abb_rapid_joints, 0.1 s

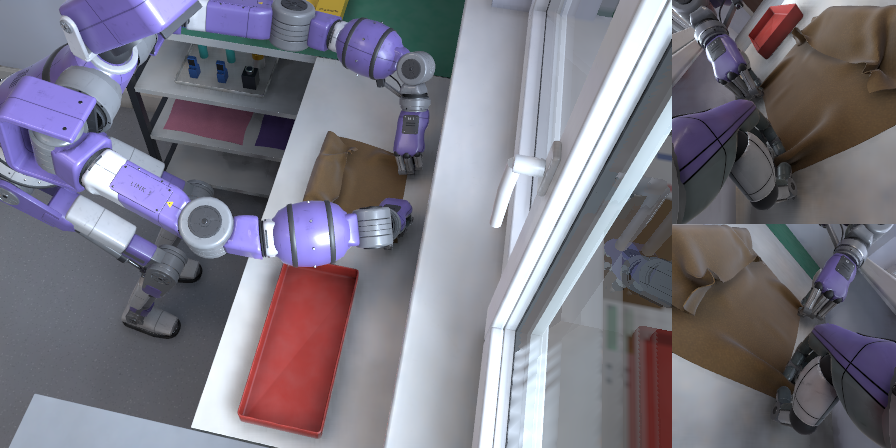R joints 114 20 -72 42 106 -66 -77, 705 -84 757, 20 3 -98, 6 100 5, 2, tips 17 33 106, 19 56 107, 7 43 74, -10 41 66. L joints 115 19 -72 37 108 -71 -84, 703 102 757, 20 -3 -98, 1 100 -3, 2, tips 17 -33 106, 19 -57 108, 6 -43 74, -10 -40 66. Torso joints 247. Camera 757 -858 1970, -12 53 -84, 97 23 1
T_ROB_R: MoveAbsJ [114.0,19.7,-71.6,42.4,105.9,-66.0,-77.0], vmax, fine, tool0;
T_ROB_R: g_MoveTo 2.0;
T_ROB_R: Set_thumb [17.2,32.6,105.8];
T_ROB_R: Set_index [18.7,55.7,107.3];
T_ROB_R: Set_middle [6.5,43.4,74.3];
T_ROB_R: Set_ring [-10.0,40.6,66.3];
T_ROB_L: MoveAbsJ [115.2,18.7,-71.9,36.9,107.9,-70.7,-84.4], vmax, fine, tool0;
T_ROB_L: g_MoveTo 2.2;
T_ROB_L: Set_thumb [17.1,-32.7,106.3];
T_ROB_L: Set_index [18.5,-56.6,107.6];
T_ROB_L: Set_middle [6.2,-43.3,74.4];
T_ROB_L: Set_ring [-9.9,-40.3,65.8];
Set_torso [246.8];

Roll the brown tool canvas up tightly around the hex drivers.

T_ROB_R: MoveAbsJ [113.8,19.3,-71.6,42.0,105.8,-65.9,-77.3], vmax, fine, tool0;
T_ROB_R: g_MoveTo 0.0;
T_ROB_R: Set_thumb [17.2,36.6,106.8];
T_ROB_R: Set_index [18.7,51.7,108.2];
T_ROB_R: Set_middle [6.5,43.1,74.2];
T_ROB_R: Set_ring [-9.9,40.7,66.3];
T_ROB_L: MoveAbsJ [115.1,18.3,-71.9,36.4,107.8,-70.7,-84.5], vmax, fine, tool0;
T_ROB_L: g_MoveTo 0.0;
T_ROB_L: Set_thumb [17.1,-36.7,106.3];
T_ROB_L: Set_index [18.5,-51.6,107.6];
T_ROB_L: Set_middle [6.2,-43.4,74.0];
T_ROB_L: Set_ring [-10.2,-40.3,65.4];
